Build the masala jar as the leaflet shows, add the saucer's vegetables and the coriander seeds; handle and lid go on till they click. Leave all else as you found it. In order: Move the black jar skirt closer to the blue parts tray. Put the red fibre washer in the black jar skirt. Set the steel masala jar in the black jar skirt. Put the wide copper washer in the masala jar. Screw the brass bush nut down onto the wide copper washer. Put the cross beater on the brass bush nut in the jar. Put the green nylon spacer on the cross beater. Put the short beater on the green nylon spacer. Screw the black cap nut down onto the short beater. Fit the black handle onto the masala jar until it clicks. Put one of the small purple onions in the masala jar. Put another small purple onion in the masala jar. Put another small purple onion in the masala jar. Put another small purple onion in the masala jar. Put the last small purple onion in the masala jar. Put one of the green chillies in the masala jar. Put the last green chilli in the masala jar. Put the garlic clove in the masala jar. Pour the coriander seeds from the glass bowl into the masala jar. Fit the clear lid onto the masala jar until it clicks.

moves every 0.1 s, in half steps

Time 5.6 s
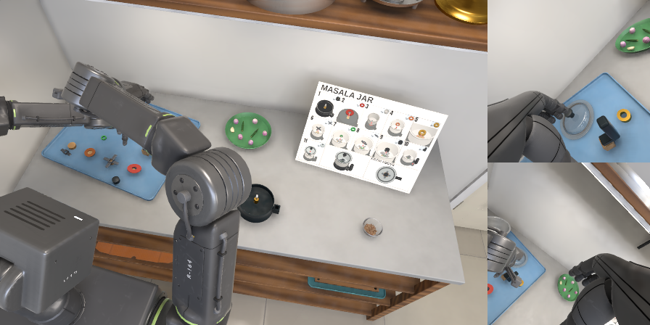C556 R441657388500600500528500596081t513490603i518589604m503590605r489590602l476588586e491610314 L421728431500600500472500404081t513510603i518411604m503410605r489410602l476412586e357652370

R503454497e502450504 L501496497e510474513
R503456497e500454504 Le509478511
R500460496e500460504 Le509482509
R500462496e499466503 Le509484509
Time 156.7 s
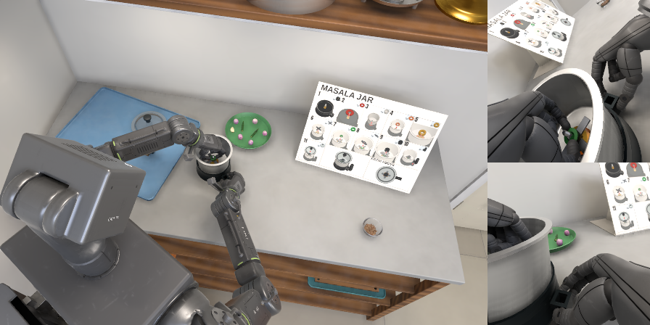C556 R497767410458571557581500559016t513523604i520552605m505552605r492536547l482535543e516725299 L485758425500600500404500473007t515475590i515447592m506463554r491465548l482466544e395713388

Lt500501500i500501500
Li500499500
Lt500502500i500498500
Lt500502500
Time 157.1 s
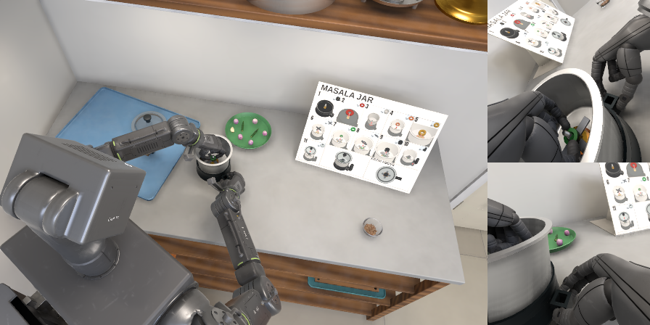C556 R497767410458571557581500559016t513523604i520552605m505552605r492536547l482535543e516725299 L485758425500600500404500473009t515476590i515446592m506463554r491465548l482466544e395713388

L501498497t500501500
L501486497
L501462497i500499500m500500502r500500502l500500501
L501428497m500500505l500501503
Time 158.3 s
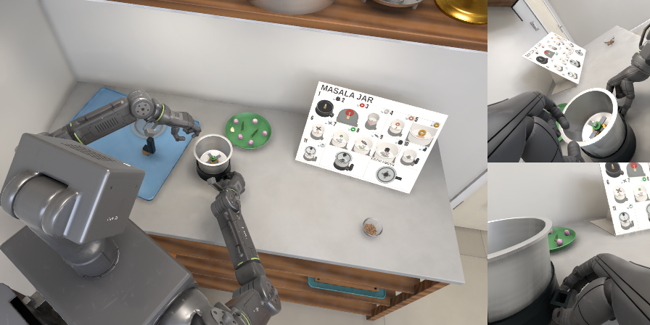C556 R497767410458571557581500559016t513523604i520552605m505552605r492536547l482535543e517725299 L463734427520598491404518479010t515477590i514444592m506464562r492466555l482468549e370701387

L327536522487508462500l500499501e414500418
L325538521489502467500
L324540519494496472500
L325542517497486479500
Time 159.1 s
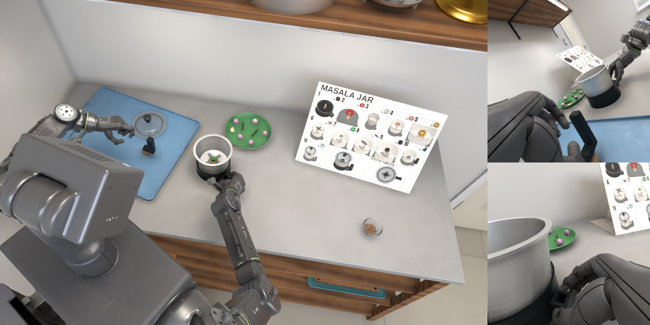C556 R497767410458571557581500559016t513523604i520552605m505552605r492536547l482535543e517725299 L410746434544589494415540467010t515477590i514444592m506464562r492466556l482467550e352704361

L329540510516438526500e461488410
L331540510516430535500
L332540509515422542500
L333538511512418545500
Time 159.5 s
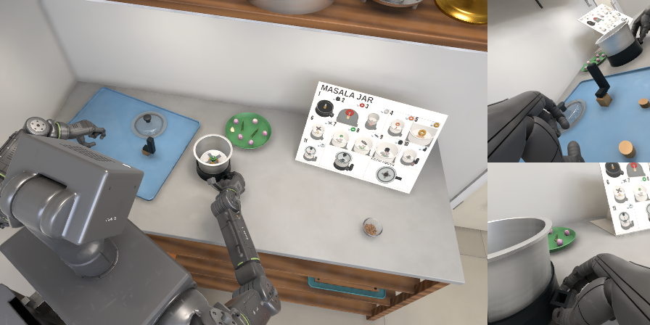C556 R497767410458571557581500559016t513523604i520552605m505552605r492536547l482535543e517725299 L383753437528595514426531441010t515477590i514444592m506464562r492466556l482467550e347702347

L334538512508416547500
L348532515506424541500e482478466
L372526513506440532500
L408518507506458522500
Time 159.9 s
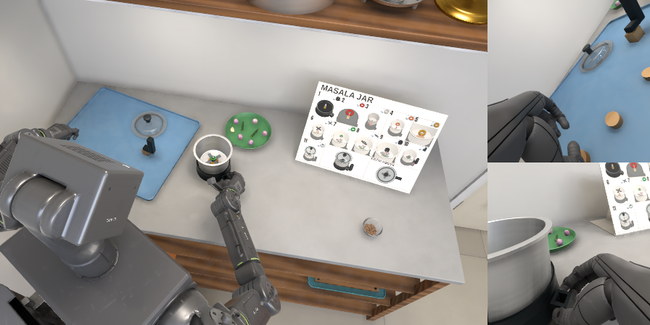C556 R497767410458571557581500559016t513523604i520552605m505552605r492536547l482535543e517725299 L359759439499597522450519416010t515477590i514444592m506464562r492466556l482467550e343698340

L445510501
L473504499
hold
hold
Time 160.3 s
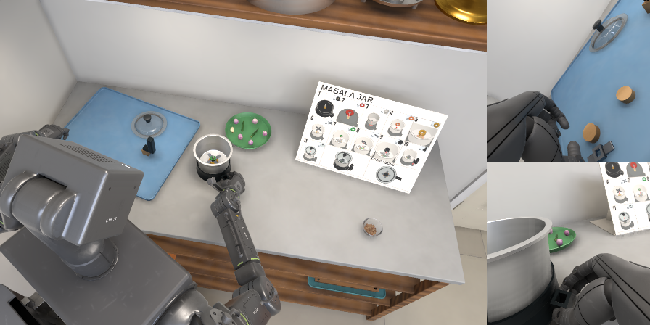C556 R497767410458571557581500559016t513523604i520552605m505552605r492536547l482535543e517725299 L352760440492597523458518411010t515477590i514444592m506464562r492466556l482467550e343699339

hold
hold
L503510505495502503500t499506501i500495500
L507522515491504504500t498511501i499489500
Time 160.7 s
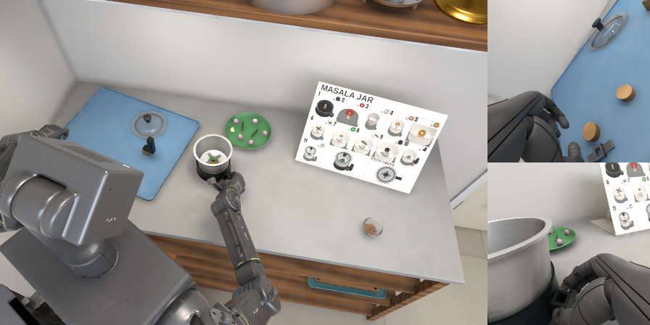C556 R497767410458571557581500559016t513523604i520552605m505552605r492536547l482535543e517725299 L351760440491597523458517411012t515478590i514443592m506464562r492466556l482467550e343699340

L512532521487506506500t497512501i499488499
L513534525487508506500t498508500
L511532519489506505500
L507528515491504504500
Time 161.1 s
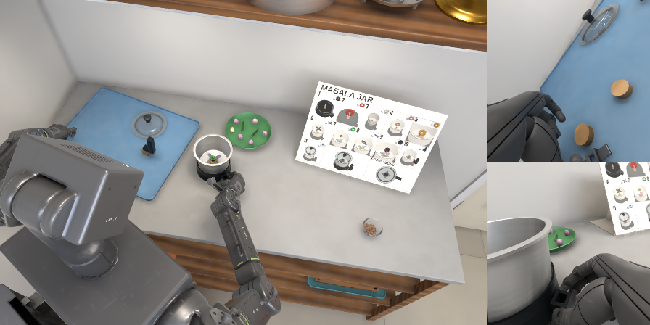C556 R497767410458571557581500559016t513523604i520552605m505552605r492536547l482535543e517725299 L353767444489598516454509412029t512489591i513432591m506464562r492466556l482467550e345699348

L505524506
L503518503t501501499
L502518499
L503516497
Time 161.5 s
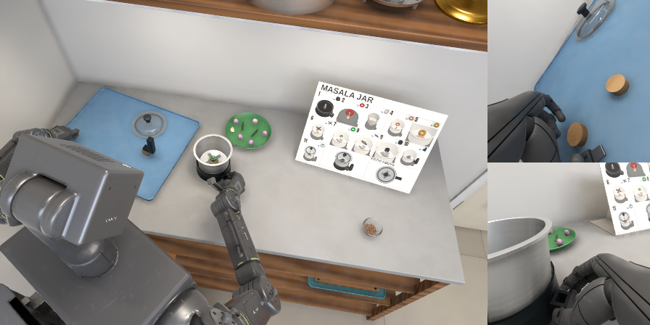C556 R497767410458571557581500559016t513523604i520552605m505552605r492536547l482535543e517725299 L354770445488598514453507412030t513490591i513431591m506464562r492466556l482467550e346700351

L512510492
L521504488
L529504487
L535500486
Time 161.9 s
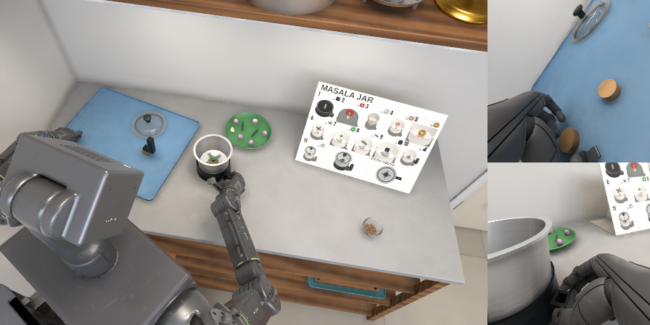C556 R497767410458571557581500559016t513523604i520552605m505552605r492536547l482535543e517725299 L357771444488598514453507412030t512490591i513431591m506464562r492466556l482467550e347701350

L536500488t501501500
L538500491
L540500495
L536498497
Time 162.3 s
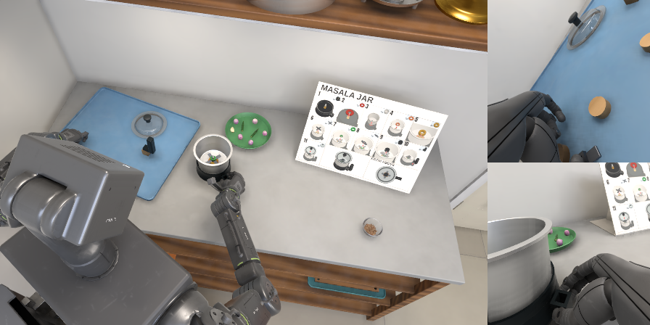C556 R497767410458571557581500559016t513523604i520552605m505552605r492536547l482535543e517725299 L363771443488598514453507412030t513490591i513431591m506464562r492466556l482467550e347702349

L527488496500502500500
L513478494497504497500
L499472483490508492500
L488470470483510486500
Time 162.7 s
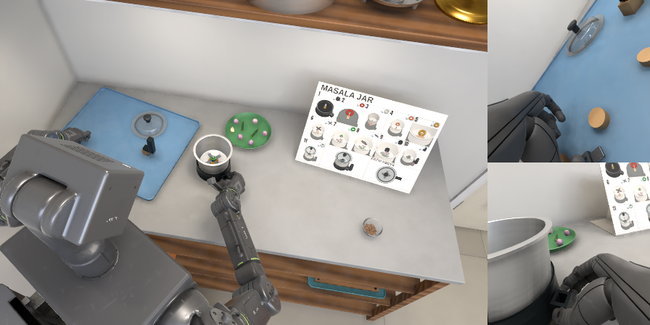C556 R497767410458571557581500559016t513523604i520552605m505552605r492536547l482535543e517725299 L365769442490599511451505413030t513490591i513431591m506464562r492466556l482467550e346701349

L485472463479512483500e476458505
L484474465479514483500
L488482475485510487500
hold
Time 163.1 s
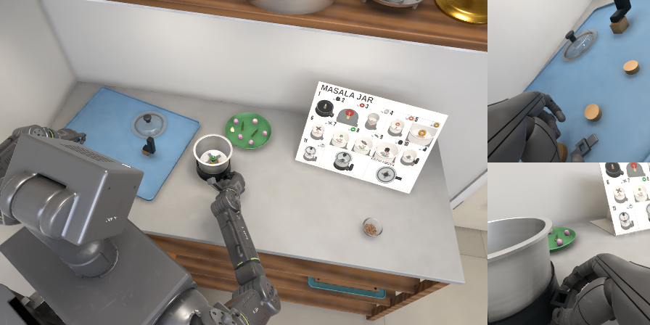C556 R497767410458571557581500559016t513523604i520552605m505552605r492536547l482535543e517725299 L362765437499600501446501416030t513490591i513431591m506464562r492466556l482467550e343696348

L498494492496502495500
L500496496
hold
hold
L497506497t500498500i500503501
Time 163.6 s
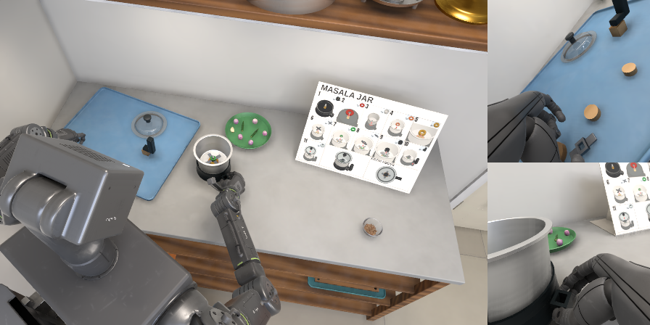C556 R497767410458571557581500559016t513523604i520552605m505552605r492536547l482535543e517725299 L362765436500600500446500416030t513490591i513431591m506464562r492466556l482467550e343696349

L492516497500498500500t501492500i501508501
L492526497t501488500i501512501
L494532496t500496500i500502499
L497534497t500497499i500503498m500500498r500500498l501500498
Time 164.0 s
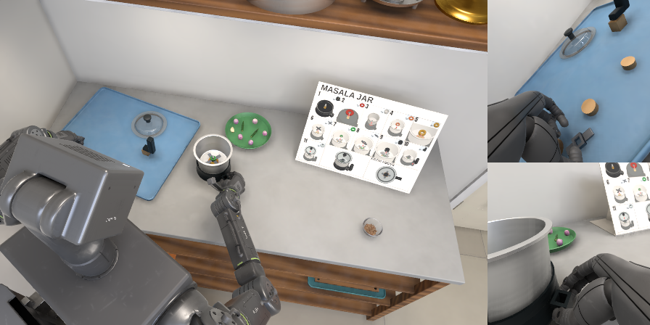C556 R497767410458571557581500559016t513523604i520552605m505552605r492536547l482535543e517725299 L361769436501600500446500416017t514481591i514441592m506464562r492466556l482467550e344697349

L498530496t500502500i501503500m499500500r501500500l501500500
L499520498t500499500i500504501r500500501
Lt500497500i500503501r500500501l500500501
L501502497t501496500m500500501
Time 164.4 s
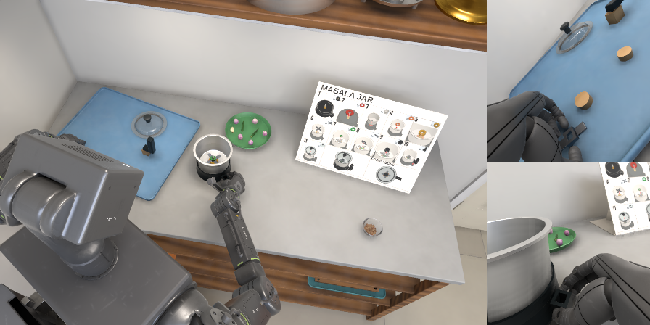C556 R497767410458571557581500559016t513523604i520552605m505552605r492536547l482535543e517725299 L361773436501600500446500416015t514481591i514443592m505464562r492466556l483467550e346700350

Lt500500499i500502500
Lt500498499i501505499m501500499r500500498l500500499
Lt500498499i501505498m500500497r500500497l500500498
Li501504499m500500497
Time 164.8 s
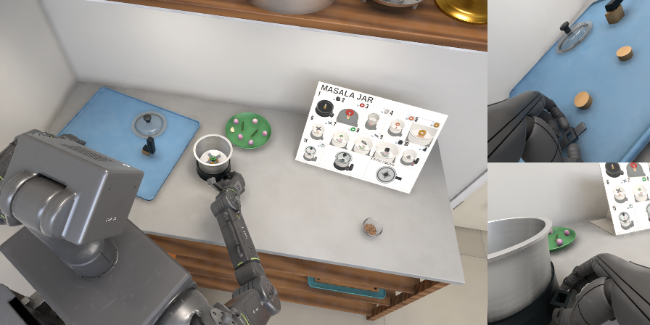C556 R497767410458571557581500559016t513523604i520552605m505552605r492536547l482535543e517725299 L361773436500600500446500416011t514478590i515447591m505464561r492466554l482467549e346700350

Lt500497499i500503499m500500497r500500498l500500498
Lt500497500i500503500m500500497r500500498l501500498
Lt500499501i499500501m500500503r500500503l500500502
Lt500498501i500501501
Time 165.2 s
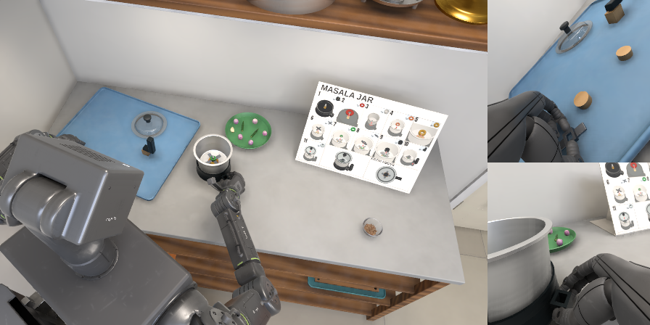C556 R497767410458571557581500559016t513523604i520552605m505552605r492536547l482535543e517725299 L361773436500600500446500416007t514476589i515449590m505464558r492466552l482467547e346700350

Lt500499500r500500503
Lt501497499i501503499m500499499r500499498l500500499
Lm500500497r500500497
Lt501496499i501504499
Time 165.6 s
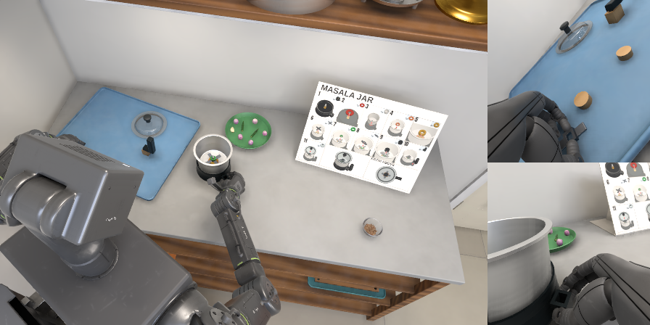C556 R497767410458571557581500559016t513523604i520552605m505552605r492536547l482535543e517725299 L361773436500600500446500416006t515475590i516449591m505463559r492466553l482467548e346700350

Lm500500497r500500498l501500498
Lt500496499r500500498
L500500496m500500497r500500498l501499498
Li500504498r500500498l500500498
Lm500500498r500500498
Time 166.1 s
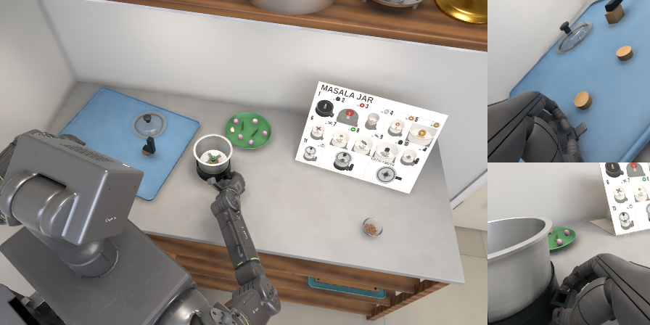C556 R497767410458571557581500559016t513523604i520552605m505552605r492536547l482535543e517725299 L361773436500600500446500416005t514474590i516450591m505464556r492466551l483466546e346700350

hold
L499498498m500499499r500499499l500499499
L499490498
L499480498
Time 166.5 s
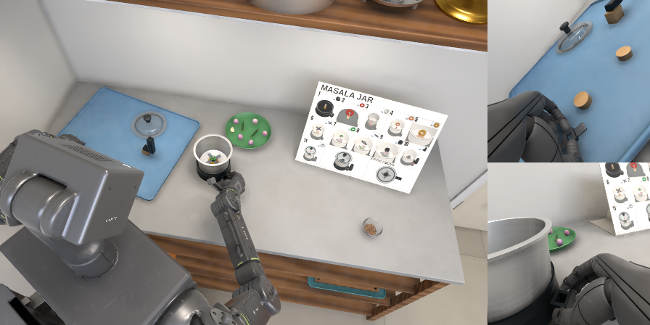C556 R497767410458571557581500559016t513523604i520552605m505552605r492536547l482535543e517725299 L361773436500600500446500416006t514474590i515450591m505463555r492466549l482466545e346700350

L501472497
L501464497r499499499l500499499
L505448497
L514432496
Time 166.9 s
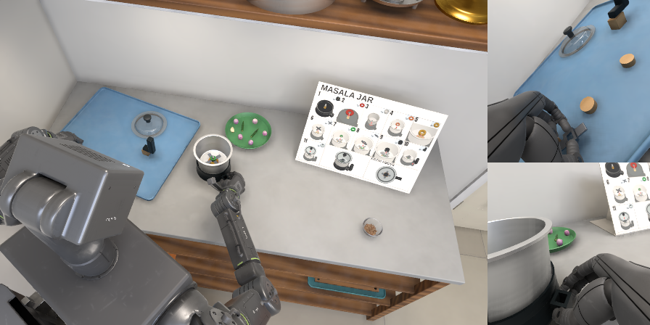C556 R497767410458571557581500559016t513523604i520552605m505552605r492536547l482535543e517725299 L361768436500600500446500416006t514474590i515450591m505463554r491465548l482465544e344697349

L543432493500502500500e489486485
L576442489500506500500e498498490
L602454488500510500500
L616462489500510500500
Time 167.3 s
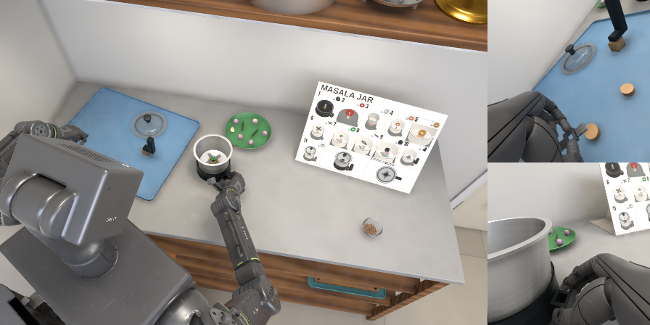C556 R497767410458571557581500559016t513523604i520552605m505552605r492536547l482535543e517725299 L368759435500600500445500416006t514474590i515450591m505463554r491465548l482465544e343695347

L620466489500510500500
L621468486500510500500
L623468485502510499500
L623468485501512497500
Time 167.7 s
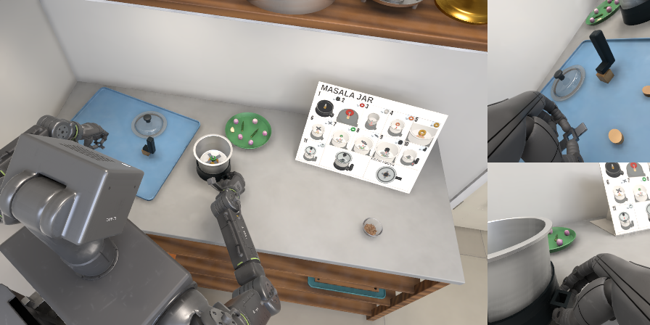C556 R497767410458571557581500559016t513523604i520552605m505552605r492536547l482535543e517725299 L387754434499600500441499420006t514474590i515450591m505463554r491465548l482465544e344696350

L623468485501512497500
L623468485499512498500
L621468486500510500500
L621468486500510500500
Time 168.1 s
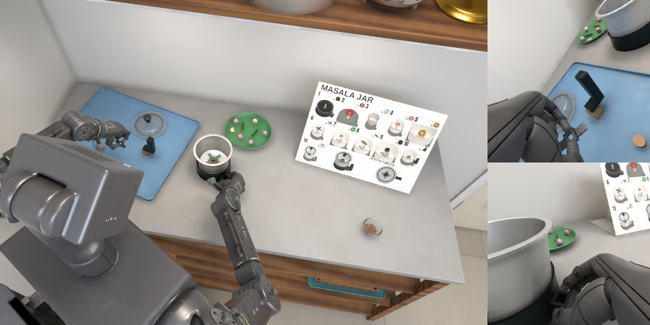C556 R497767410459571557581500559016t513523604i520552605m505552605r492536547l482535543e516725299 L409749432500600500435500424006t514474590i515450591m505463554r491465548l482465544e347697358

L621466486502510499500
L622466488501510497500e538500577
L621468486499510498500e543500579
L621468486499510498500
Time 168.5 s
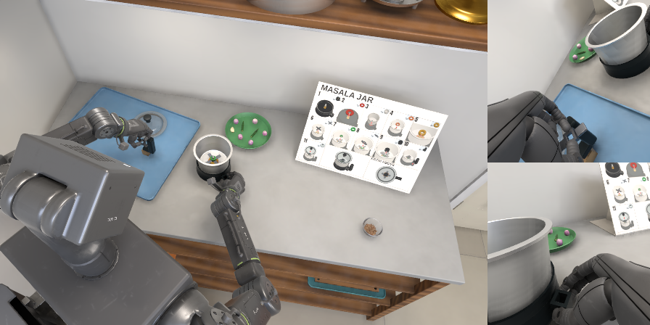C556 R497767410459571557581500559016t513523604i520552605m505552605r492536547l482535543e517725299 L429744430500600500431500427006t514474590i515450591m505463554r491465548l482465544e353698369

L619468487499510498500
Rt502519494m499493498 L621468486501512497500
L621468486501512497500
L624468487502512499500
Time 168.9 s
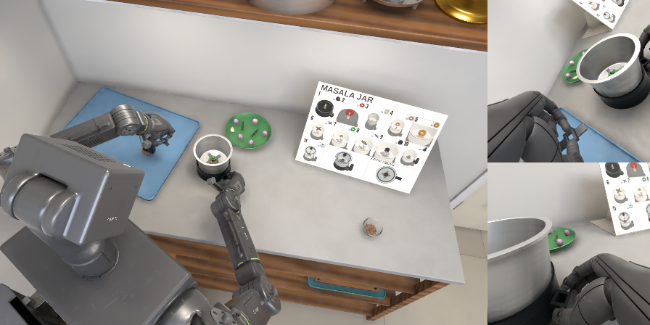C556 R497767410459571557581500559016t513523604i520552605m505552606r492536547l482535543e517725299 L448739429500600500427500431006t514474590i515450591m505463554r491465548l482465544e364703379

L626466486500512500500e599526558
L626466486500512500500e597502568
L624466487499510498500e592480572
L619472487499510498500e591472568
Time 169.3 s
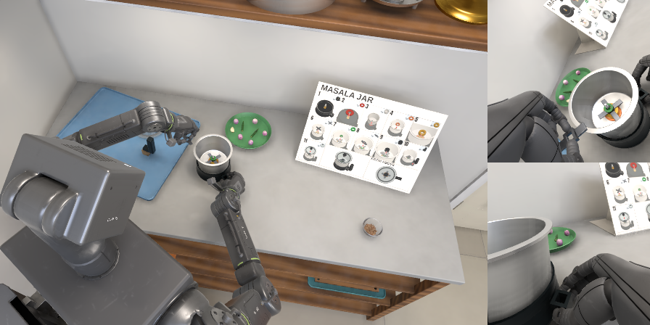C556 R497767410459571557581500559016t513523604i520552605m505552606r492536547l482535543e517725299 L468735427499600500423499436006t514474590i515450591m505463554r491465548l482465544e379705389

L611492489501510497500e586480553
L599518490501510497500e580498530
L569550492
L539572493
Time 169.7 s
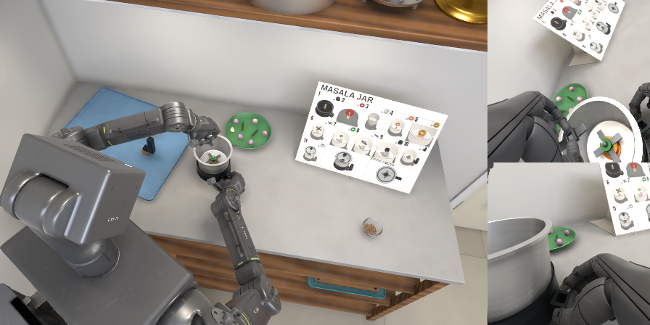C556 R497767410459571557581500559016t513523604i520552605m505552606r492536547l482535543e516725299 L482735426500600500420500439006t514474590i515450591m505463554r491465548l482465544e392703396

L515564493
hold
hold
hold
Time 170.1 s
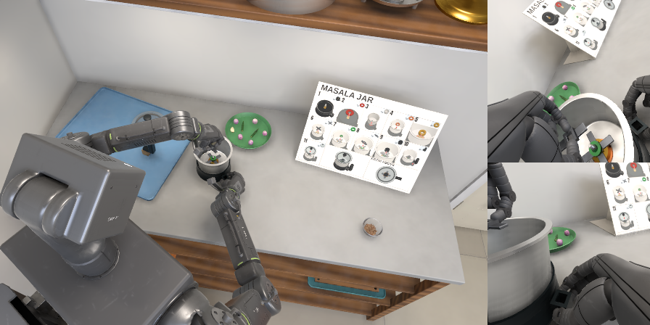C556 R497767410459571557581500559016t513523604i520552605m505552606r492536547l482535543e516725299 L486744425500600500420500440006t514474590i515450591m505463554r491465548l482465544e393706394

hold
hold
L501526497
L502550499501502502500
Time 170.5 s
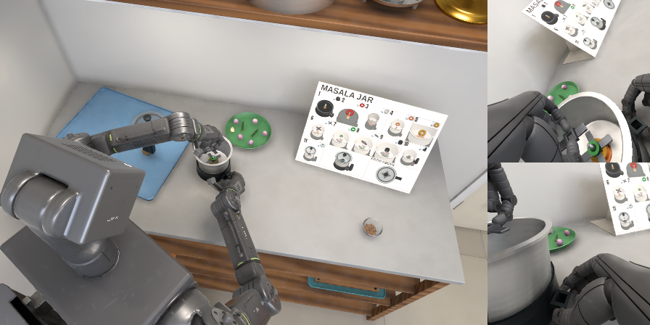C556 R497767410459571557581500559016t513523604i520552605m505552606r492536547l482535543e516725299 L486746425501600500420500440006t514474590i515450591m505463554r491465548l482465544e393707393

L502564499
L501560497
L500550496
L498538496502500499500
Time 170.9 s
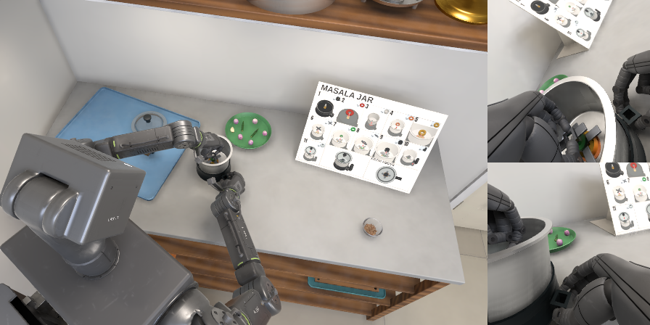C556 R497767410458571557581500559016t513523604i520552605m505552606r492536547l482535543e516725299 L486755425500600500419500441006t514474590i515450591m505463554r491465548l482465544e394710391

L499524498
hold
L501504497
hold
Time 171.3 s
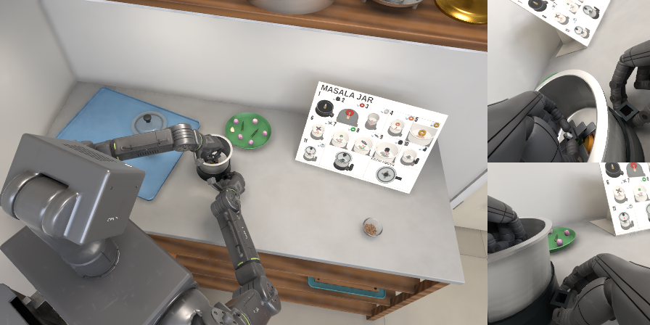C556 R497767410459571557581500559016t513523604i520552605m505552606r492536547l482535543e516725299 L486758425500600501419500441006t514474590i515450591m505463554r491465548l482465544e394711390

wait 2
Lt500498499i500502499
Lt501500500i500501500
Lt500501500i500499500
Rt502519494i499491497m500492496 Lt500502500i500498500
Lt500503500i500497500
Lt500502500
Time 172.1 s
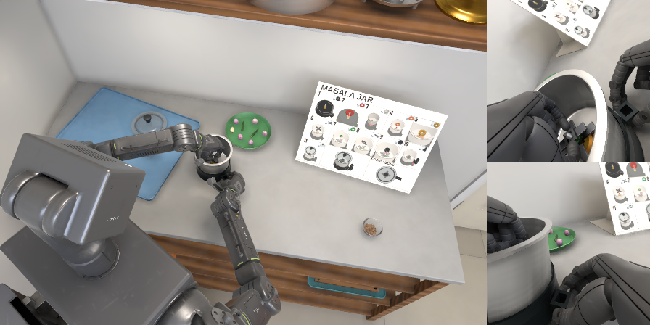C556 R497767410458571557581500559016t513523604i521552605m505552605r492536547l482535543e516725299 L486758426500600501419501441010t515477590i515447591m505463554r491465548l482465544e394711390

hold
Lt500499500i500498500m500501504r500500502l500501503
L499488498m500500505r501503503
L499472498m500500505r500501505l501502505
L501446497m500500504l500501503
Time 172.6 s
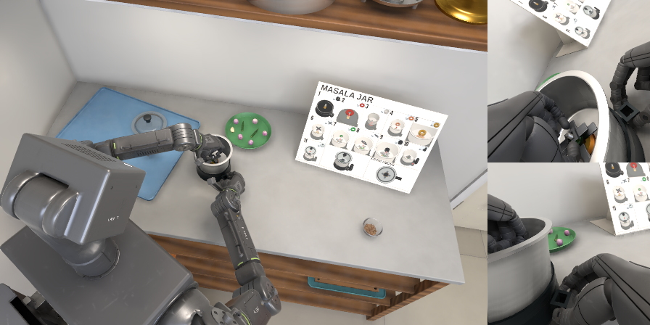C556 R497767410458571557581500559016t513523604i521552605m505552605r492536547l482535543e516725299 L486757426500600501419500441010t515477590i515445591m505463558r492466550l482466546e394710390

L500422496m500500503r500499503l501501502
L500410496r500500502l500500501
L499412498r500500502l500500501
L501432497l500500501
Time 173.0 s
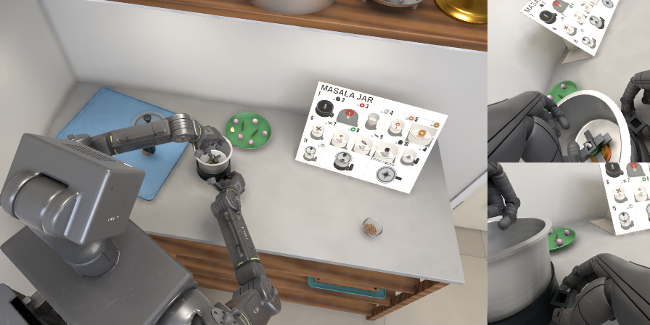C556 R497767410458571557581500559016t513523604i521552605m505552605r492536547l482535543e516725299 L486746425500600501419501441010t515477590i515445591m505463562r492466554l482467549e393707393

L501458497r500500501
hold
hold
L499496498
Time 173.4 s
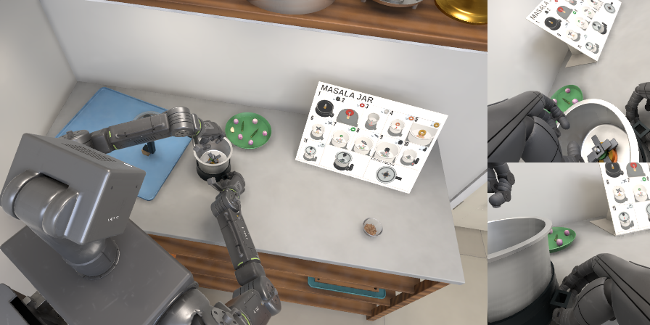C556 R497767410458571557581500559016t513523604i521552605m505552605r492536547l482535543e516725299 L486739425500600501419501441010t515477590i515445591m505463562r492466555l482467550e394705395

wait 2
Lt500501501i499499502m500500501
Lt500506507i499492509m500500510
Lt500518513i501479513m499489529
Lt501527512i503471510m499463540
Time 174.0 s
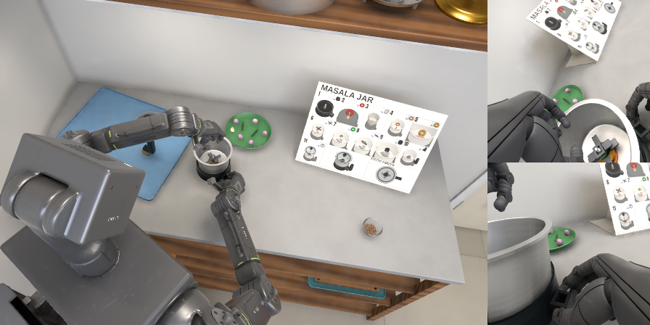C556 R497767410458571557581500559016t513523604i521552605m505552605r492536547l482535543e516725299 L486739426500600501419501441021t515483597i514436601m505463573r492466555l482467550e394705395

Lt498528506i505476504m500451533
Li505487500m501458516
Li503495499m501476502
hold
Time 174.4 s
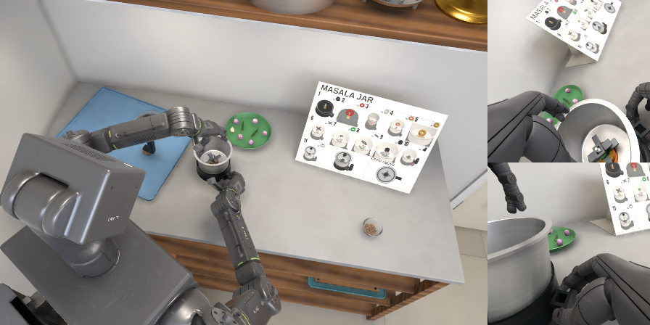C556 R497767410458571557581500559016t513523604i521552605m505552605r492536547l482535543e516725299 L486739426500600501419501441081t513510603i520411604m505414606r492466555l482467550e394705395

hold
L487464495498504490500t500490501i500504500m500505499
L467438491495510480500t500485501i500509500m500512500
L424454484491522462500t500485501i500510500m500512500
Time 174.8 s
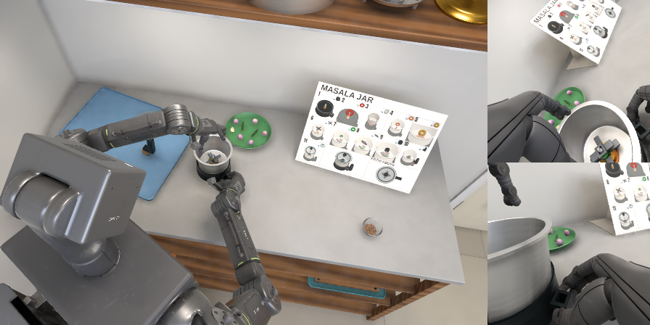C556 R497767410458571557581500559016t513523604i521552605m505552605r492536547l482535543e516725299 L484736425504600500418503442073t513502605i519417606m505416605r492466555l482467550e390704395

L385492476486536449500t500488500m500513500
L364522472482540447500t500488500i501508499m500512500
L363530475481540449500t500488500i501511500m500512500e357408453
L366534482483536457500t500494500i500511500m500511500e397454439
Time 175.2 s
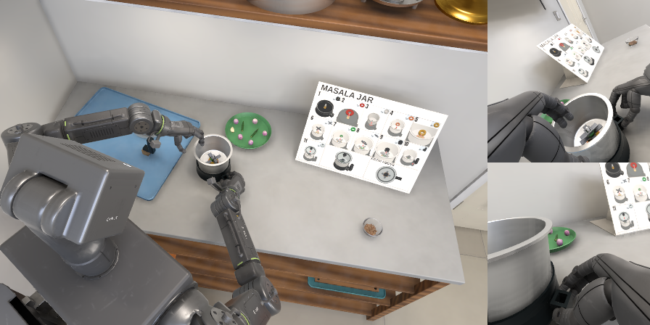C556 R497767410459571557581500559016t513523604i521552605m505552605r492536547l482535543e517725299 L466736421528595487411521460045t513487605i520429605m505431605r492466555l482467550e365691389

L363540484487536466500t500496500i500505500m500505500e426502426
L353544482492540477500i500505500m500504500
L345546474498544492500t500496500i500502500m500501500
L343546471510548507500t499500500
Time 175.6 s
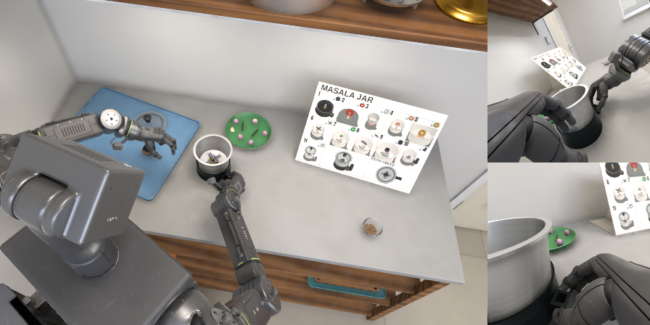C556 R497767410458571557581500559016t513523604i521552605m505552605r492536547l482535543e517725299 L444743418537590475408531477034t513483605i520437605m505438605r492466555l482467550e354691378

L345546465522548523500t500498500i500502500m500501500
L349548464534550535500t500501500
L350548461542550543500i500501500
L358546464545548541500
